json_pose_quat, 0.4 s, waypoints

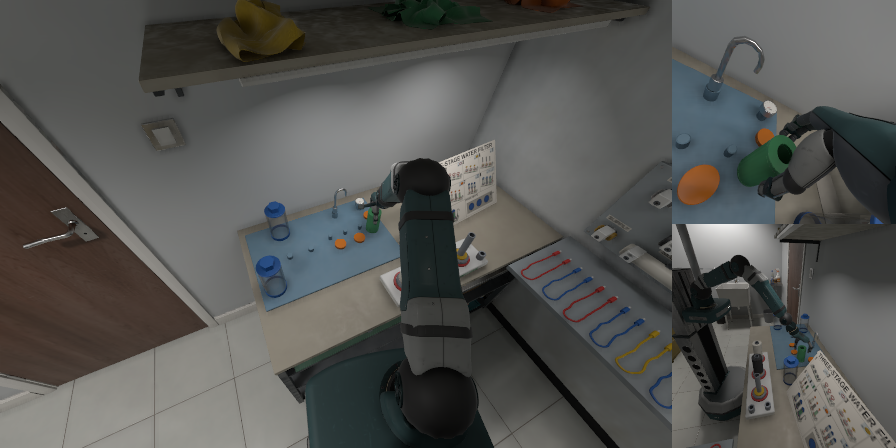R 720 -126 106, 0 0 -100, 98 -21 0, 71, tips 15 4 125, 24 90 125, 6 90 125. Base. Head -10 49. Camera 17 159 893, 65 -11 -75, -17 -98 0
{"arm": {"position": [0.720, -0.126, 0.106], "rotation": [0.000, 0.778, 0.629, 0.000], "gripper": 0.071, "thumb": [0.015, 0.004, 0.125], "index": [0.024, 0.090, 0.125], "middle": [0.006, 0.090, 0.125]}, "base": [0.000, 0.000, 0.000], "head": [-0.175, 0.854]}

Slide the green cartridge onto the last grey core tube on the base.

{"arm": {"rotation": [0.001, 0.778, 0.629, 0.000], "gripper": 0.047, "thumb": [0.015, 0.015, 0.125], "index": [0.024, 0.076, 0.125], "middle": [0.006, 0.076, 0.126]}}
